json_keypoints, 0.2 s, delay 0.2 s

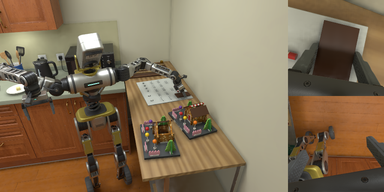R 288 -319 302, 0 0 -100, 0 -100 0, 110. L 59 741 26, 7 43 -90, 99 -16 0, 65. Base. Camera 1316 -168 914, -79 34 -51, 41 91 -3
{"right": {"points": [287.9, -318.8, 421.5, 287.9, -253.8, 301.5, 287.9, -383.8, 301.5]}, "left": {"points": [50.3, 688.6, 133.7, 101.1, 733.9, 26.1, 17.4, 747.5, 25.8]}, "base": [0.0, 0.0, 0.000]}

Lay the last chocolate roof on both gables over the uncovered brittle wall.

{"left": {"points": [62.2, 677.3, 174.5, 111.2, 722.9, 67.0, 31.3, 735.9, 66.6]}}
